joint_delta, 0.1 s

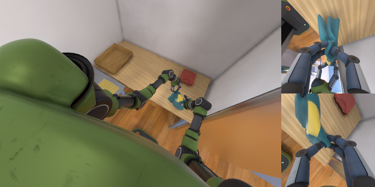R joints -5 5 94 23 -95 31, 588 -135 217, 62 7 -78, 68 -54 50, 0, tips 0 -12 143, 12 6 146, -12 3 146. L joints -11 26 63 43 -57 151, 633 -11 216, -16 -40 -90, 82 -56 10, 1, tips 0 10 144, 12 -7 146, -12 -8 146. Torso joints 836. Base. Camera 88 34 1022, 38 25 -89, 55 -84 0

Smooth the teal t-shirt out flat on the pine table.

R475465577504483596500t500520490i500482490m500483491 L495496551478429496499t500480490i500516492m500516492 B500500500
